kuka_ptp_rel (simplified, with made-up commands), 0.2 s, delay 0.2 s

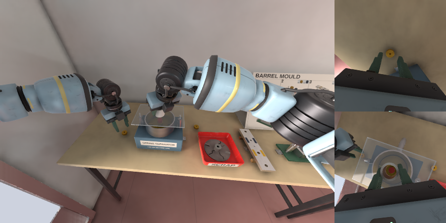R joints 125 11 -82 87 -107 80 -134, 590 52 176, 40 24 -89, 51 -86 0, 41. L joints 133 36 -112 80 -78 76 87, 605 248 55, 0 0 -100, 72 -70 0, 41. Torso joints 336. Base. Head 2 39. Camera 223 4 468, 78 3 -63, 4 -100 0

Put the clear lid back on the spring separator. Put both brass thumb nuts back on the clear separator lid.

R: PTP_REL {A1 -0.52, A2 0.03, A3 -0.36, A4 0.15, A5 -0.53, A6 -0.44, A7 0.20}
R: GRIP(31.6)
